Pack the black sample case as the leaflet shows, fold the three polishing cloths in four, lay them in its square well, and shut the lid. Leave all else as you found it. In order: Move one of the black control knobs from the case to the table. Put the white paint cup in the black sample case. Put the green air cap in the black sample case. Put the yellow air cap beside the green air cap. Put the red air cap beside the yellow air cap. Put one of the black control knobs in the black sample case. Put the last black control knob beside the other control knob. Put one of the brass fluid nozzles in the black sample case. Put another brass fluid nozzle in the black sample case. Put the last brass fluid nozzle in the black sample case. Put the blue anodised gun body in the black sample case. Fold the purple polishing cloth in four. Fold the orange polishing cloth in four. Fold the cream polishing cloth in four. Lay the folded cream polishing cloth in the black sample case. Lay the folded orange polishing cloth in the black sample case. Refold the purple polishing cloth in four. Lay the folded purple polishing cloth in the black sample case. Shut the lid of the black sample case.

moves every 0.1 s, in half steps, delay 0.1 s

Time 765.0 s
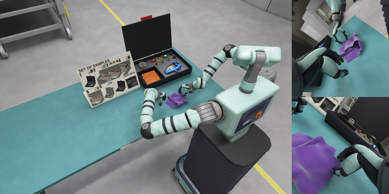C548 R568790517481598490440496580032t512517604i518561606m503561606e640702535 L528780489510599506438511422025t512479604i518442605m503441605e503733398

R502500499
hold
Rm500501500
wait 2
Rt501502500i500498500m500499500
R503500497t501508499i500494499m500498500
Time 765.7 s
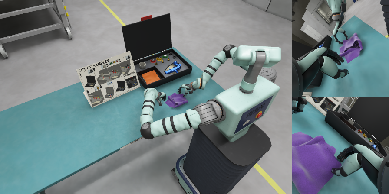C548 R568790517481598490440496580032t512517604i518561606m503561605e640703534 L528780489510599506438511422025t512479604i518442605m503441605e503733398

R504502494t501513497i500491498m500496499
Rt501518495i500489497m500493498
R504500494t501515496i499491498m500493499
R506500494i499493498m500495499
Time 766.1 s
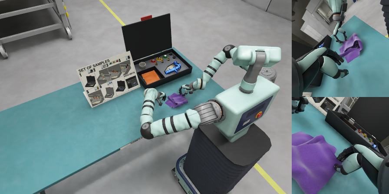C548 R569791516481598491440496580009t514532601i518550603m504556603e640703534 L528780489510599506438511422025t512479604i518442605m503441605e503733398

Rt500505499i500495499m500496500
R505500496t500504499i500496499m500496500
R504502494t500505499i500495499m500496500
R504502494t500506498i500494498m500497500
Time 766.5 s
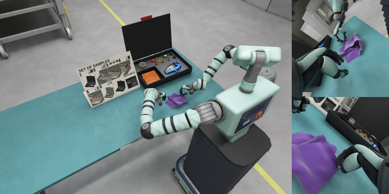C548 R569791516481598491440496580000t514537600i517547603m504552603e640703534 L528780489510599506438511422025t512479604i518442605m503441605e503733398

R506502494m500497500
Rt501506498i500493498
R507502496m500497500
R506502494t500507497m500496500
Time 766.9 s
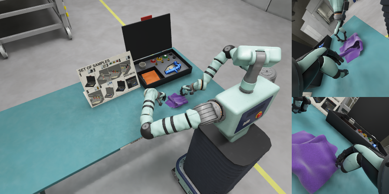C548 R570791515481598491440496580000t514537601i518546603m504550603e640704535 L528780489510599506438511422025t512479604i518442605m503441605e503733398

R506504494t500508497i499493498
R506504494
Rm500496500
R505504496t501509497i500492497
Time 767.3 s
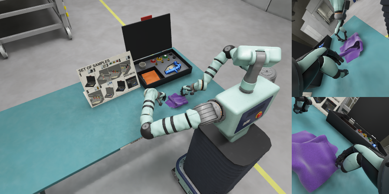C548 R570791514481598491440496580000t514537601i517546604m504549603e640704535 L528780489510599506438511422025t512479604i518442605m503441605e503733398

hold
Rt501510496m500495499
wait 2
R503494497
R505490496
R505486496i499491497
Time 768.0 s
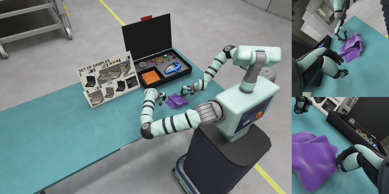C548 R570790514481598491440496580000t515537602i518545604m503548604e640704535 L528780489510599506438511422025t512479604i518442605m503441605e503733398

R503482497t499505498i499495498m500499500
R504480499t499500500i499497499m500500501
R504480499
R503476497t500501500
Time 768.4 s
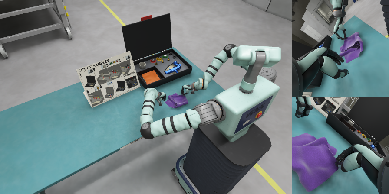C548 R571787514481598491440496580000t514537602i518545604m503546604e641701535 L528780489510599506438511422025t512479604i518442605m503441605e503733398

R504472494
R504468494e500472500
R503466495e497470499
R503468495
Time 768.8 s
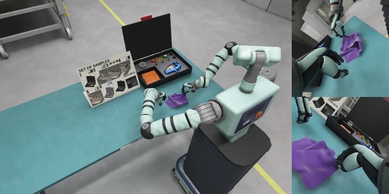C548 R571782513481598490440496580000t513536602i518545604m503546604e642697535 L528780489510599506438511422025t512479604i518442605m503441605e503733398

R504468494
R503470497
R503476497
R503482497
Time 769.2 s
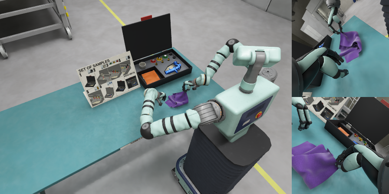C548 R571775512481598491440496580000t513536602i518545604m503546604e642692535 L528780489510599506438511422025t512479604i518442605m503441605e503733398

R503486497
hold
hold
hold
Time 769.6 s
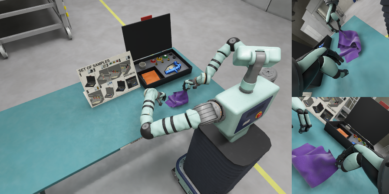C548 R571773511481598490440496580000t513536602i518545604m503546604e643690535 L528780489510599506438511422025t512479604i518442605m503441605e503733398

hold
R508510504
R514522510
R515524512
R515524514e508516504
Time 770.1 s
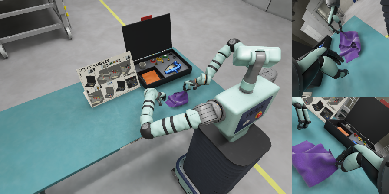C548 R573776513481598490440496580000t513536602i518545604m503546604e644692536 L528780489510599506438511422025t512479604i518442605m503441605e503733398

R515526514
R515524512
R514524510
R513524513
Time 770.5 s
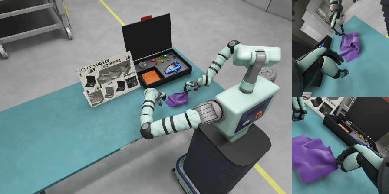C548 R575782516481598490440496580000t513536602i518545604m503546604e646696537 L528780489510599506438511422025t512479604i518442605m503441605e503733398

R513524513
R509520510
R506512506t500500501i500498500
R504502507500500500500t500495501i500503500m500503500
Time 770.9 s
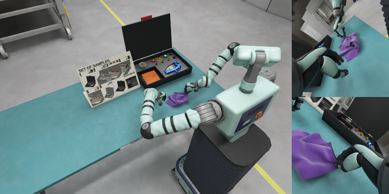C548 R577788518481598490440496580000t513536602i518545604m503546604e648701538 L528780489510599506438511422025t512479604i518442605m503441605e503733397

R504498505t500490502i500507501m500506501
R503496503t500493502i500505501m500504501
R501494504t500490501i500508501m500507501 L504498499
R501490504500498500500t500497500i500503500m500502500 L507498502
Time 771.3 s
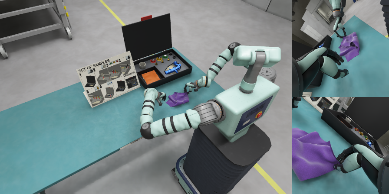C548 R577788520481598490440497580010t513528605i518551605m503551605e649701538 L528780489510599506438511422025t512479604i518442605m503441605e503733397

R501482502500492500500t500494500i500505500m500505500e503478501 L510500505499504503500
R501474502500486500500t500499500i500501500m500501500e507468502 L513500508497506503500
R501472502500482500500t500496500i500504500m500504500e509470501 L516502511497506503500
R498472501500482500500 L518504511497508505500
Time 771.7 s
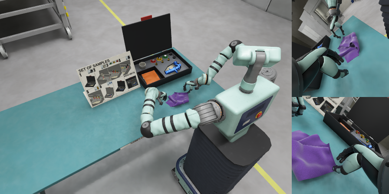C548 R577784520482598489434497575020t513523605i518556606m503555605e650697538 L529780491508600504436509424025t512479604i518442605m503441605e503734400

R496478499502478499500i500502500 L518502509497506503500
R492486496506474498500 L517500507499504503500
R491490492508472497500 L515500508499504503500
R491494490505472496500 L513502506499504503500
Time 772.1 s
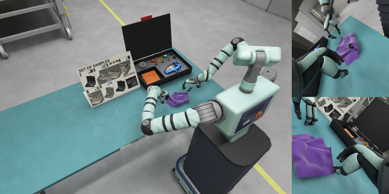C548 R575780520486598489421496562025t513521605i518558606m503558605e651691538 L533782493506600502432506427025t512479604i518442605m503441605e503735404

R489494493505472496500e480480492 L513502506501504502500
R489494493508472497500e480480492 L515500508
R489494493508472497500 L513500508500504500500
R489492491505472496500 L513500508499504503500
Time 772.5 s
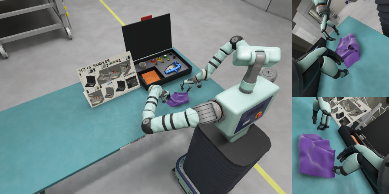C548 R573780519491599491410495543025t513521605i518558606m503558605e647687537 L535783495505600502430505428025t512479604i518442605m503441605e504736407

R491494490507472496500 L515502506499504503500
R491494492508472497500 L515502506501504502500
R492494494506474498500 L513500506
R492494494503480497500 L510500505501502502500
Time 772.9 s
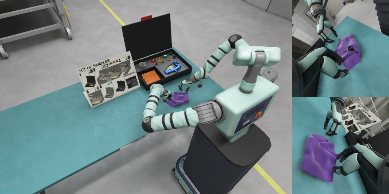C548 R570779517495600495403496522025t513521605i518558606m503558605e644684535 L538784496504600501428504431025t512479604i518442605m503441605e504737410

R496496495504486499500 L508500504
R499496496502490499500 L507498502500502500500
hold
hold
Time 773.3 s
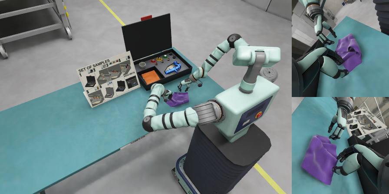C548 R569779517497600496401497512025t513521605i518558606m503558605e641682533 L539784497504600501427503432025t512479604i518442605m503441605e505738411

hold
R492508496503502501500 L507500502499502503500t500498500i500502500m500501500
R485518494505506503500 L514504504499504503500t501493499i500505499m500503499
R485520492507508502500 L515506506501504502500t500498500i500502500m500501500
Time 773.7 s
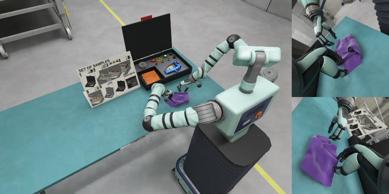C548 R568780516496600498401496513025t513521605i518558606m503558605e640683533 L540785498503600501426502432023t513478604i518443605m503442605e505738412

R487518494507506502500 L515506506501504504500t501493498i500505499m500503499
R492516494503504503500 L511506503t500502500i500499500m500501500
R497512497501502502500e491516497 L507506502
R500512500 L504506501t499504501
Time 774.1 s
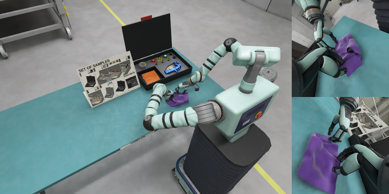C548 R565784515495600501402495517025t513521605i518558606m503558605e637689533 L542786499501600501425501434015t513473603i518446605m503444605e506739414

R502510499 L504506501
R504508499 L504506501
R502506499 L504504499
R502504499 L504504499
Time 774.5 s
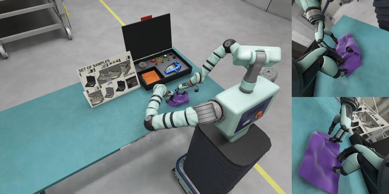C548 R565788515495600501402495517025t513521605i518558606m503558605e636691532 L542789499501600501425502434020t513477604i518444605m503444605e507740415

R502502499
hold
hold
hold
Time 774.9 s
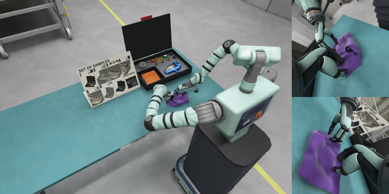C548 R564788515495600501402495517025t513521605i518558606m503558605e636692532 L543789499501600501425502434020t513477604i518444605m503444605e507740415

hold
hold
R504498499 L502498499
R504500499 L502500499
hold
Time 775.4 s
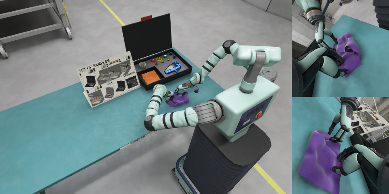C548 R565789515495600501402495517025t513521605i518558606m503558605e636692532 L543790499501600501425502434020t513477604i518444605m503444605e507741415

R502498499
R502500499 L502498499
L502500499
hold
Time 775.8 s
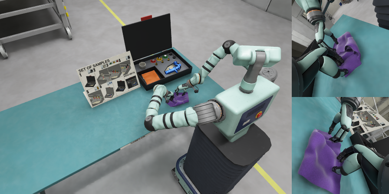C548 R565789515495600501402495517025t513521605i518558606m503558605e636693533 L542790499501600501425502434020t513477604i518444605m503444605e508741415

R501498497 L504498499
L504498499
R502498499
hold
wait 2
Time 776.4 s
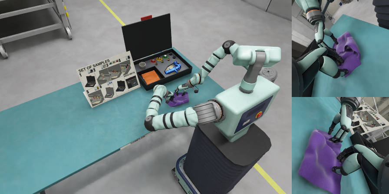C548 R564789515495600501402495517025t513521605i518558606m503558605e636693532 L543790499501600501425501434020t513477604i518444605m503444605e508741415

R502500499499500498500 L501500497501500497500
L501500497503500495500
L501500497503500497500
R502500499 L502502499
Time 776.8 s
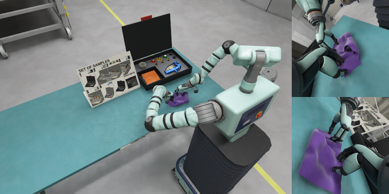C548 R564790515496600501402496517025t513521605i518558606m503558605e635693532 L543790499503600502425504434020t512477604i518444605m503444605e508741414

hold
R502500499 Lt501501501
Lt501502501
R502502499t500501500i500499500 Lt501500500i500501500m500501500
Rt500502500i500498500m500499500 L503502501t501494499i500503500m500502500
R504502499t500507499i500496499m500498500 Lt502487496i499507498m500504499
